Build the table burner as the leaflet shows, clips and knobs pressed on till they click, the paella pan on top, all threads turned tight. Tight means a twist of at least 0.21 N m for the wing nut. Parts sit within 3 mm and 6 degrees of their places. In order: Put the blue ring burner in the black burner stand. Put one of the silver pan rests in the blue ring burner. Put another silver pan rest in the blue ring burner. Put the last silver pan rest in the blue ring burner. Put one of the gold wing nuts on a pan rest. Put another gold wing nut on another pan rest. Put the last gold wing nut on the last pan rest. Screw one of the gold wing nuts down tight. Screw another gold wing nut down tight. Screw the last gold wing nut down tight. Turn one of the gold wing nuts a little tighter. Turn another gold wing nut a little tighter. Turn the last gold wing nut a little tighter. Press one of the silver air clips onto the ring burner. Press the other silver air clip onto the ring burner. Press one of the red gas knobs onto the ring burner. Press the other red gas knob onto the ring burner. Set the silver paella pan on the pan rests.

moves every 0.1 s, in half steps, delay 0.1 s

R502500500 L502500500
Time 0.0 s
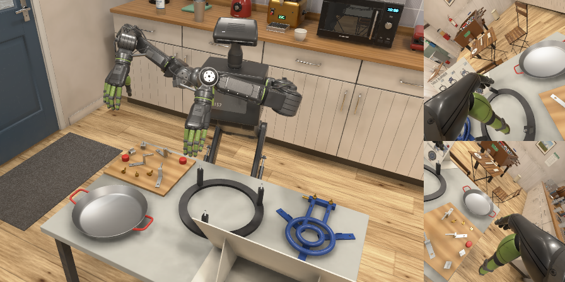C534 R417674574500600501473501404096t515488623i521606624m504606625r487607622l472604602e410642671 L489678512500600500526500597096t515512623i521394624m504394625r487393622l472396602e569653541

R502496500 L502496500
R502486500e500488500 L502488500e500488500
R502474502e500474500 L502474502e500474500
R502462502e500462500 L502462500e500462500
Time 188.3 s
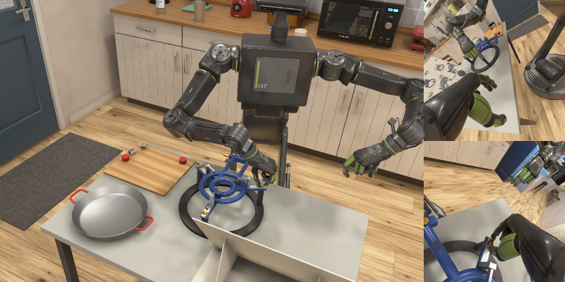C534 R550714504500600500600500493006t510532624i516562626m507544574r490541566l478539560e472682549 L633700504499600503600501494066t515494624i523413625m506413625r490460566l478461560e692650563

R498500501500562500500t508502501
R499500502500562500500t509503500
R499500502499562498500t510503500i499498500
R499500502499552498500t512503499i499498499
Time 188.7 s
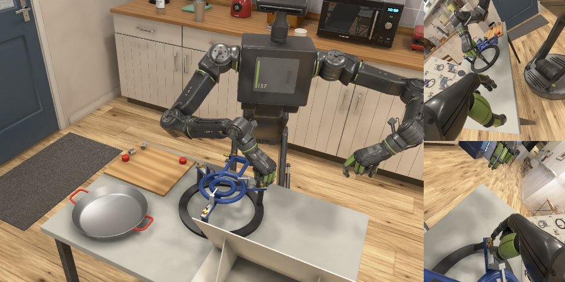C534 R550714503499600500589501455007t509531625i516562626m507544574r490541566l478539560e469685554 L633700504499600503600501494066t515494624i523413625m506413625r490460566l478461560e692650563

R499500502500536500500t513503499
R499500502500526500500t514503499i498497499
R499500502500522500500t515504499
R499500502500522500500t516504499i498496499
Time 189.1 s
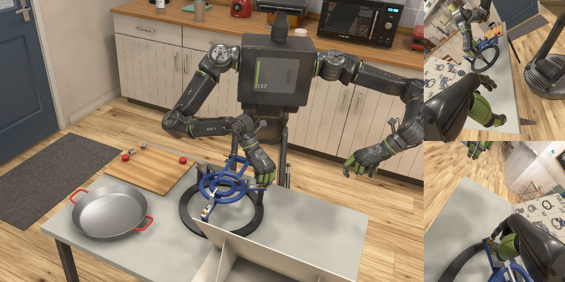C534 R550714503499600500573500431007t509532624i516562626m507544574r490541566l478539560e470689557 L633700504499600503600501494066t515494624i523413625m506413625r490460566l478461560e692650563

R499500502500500500500t517504500
Rt519505499
Ri499496499
Rt519506499i499495499
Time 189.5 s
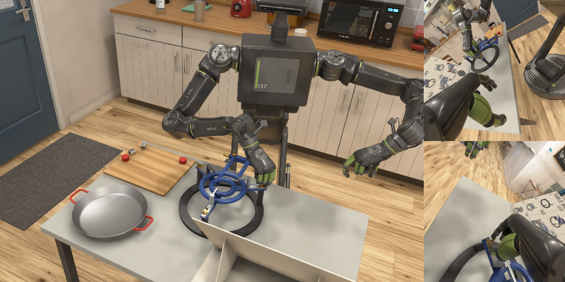C534 R550714503500600499571500429007t511531624i515562626m507544574r490541566l478539560e470689557 L633700504499600503600501494066t515494624i523413625m506413625r490460566l478461560e692650563

Rt520506499
hold
Rt521507498i499495498
hold
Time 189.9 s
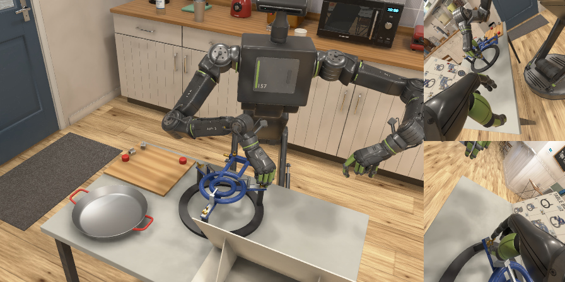C534 R550714503500600499571500429007t512531625i515561626m507544574r490541566l478539560e470689557 L633700504499600503600501494066t515494624i523413625m506413625r490460566l478461560e692650563

R499500504500484500500t521508497
R500500506500456500500t521507497i499496498
R502500508500438500500t521505497i499498498
R503498510500432500500t518504497
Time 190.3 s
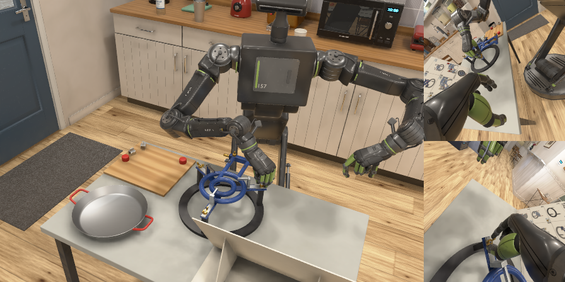C534 R550714503499600499581500441006t516532625i515562625m507544574r490541566l478539560e469687556 L633700503499600503600501494066t515494624i523413625m506413625r490460566l478461560e692650563

R505490511502448499500
R505478511502474499500t511503498i499499500
R507458509t498504499i499501500
R501438502t486503500i500499500m500499499r500500499l501500499
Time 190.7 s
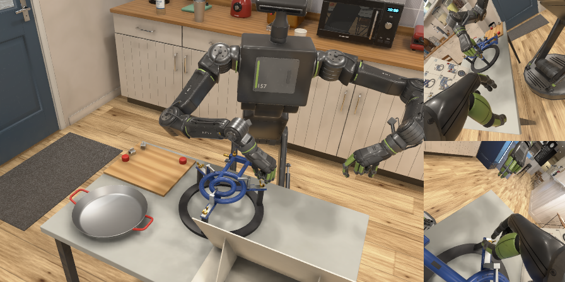C534 R550711504499600500596500473003t532534622i516561624m507544574r490541566l478539560e469682552 L633700504499600503600501494066t515494624i523413625m506413625r490460566l478461560e692650563

R498440501t486506499i501494498m500500497r500500497l501500497
R499456502t490498501i500500501m499500500r499500500l501500500
R499474504t495494502i499504502l500500501
Ri499506502m500500502r500500502
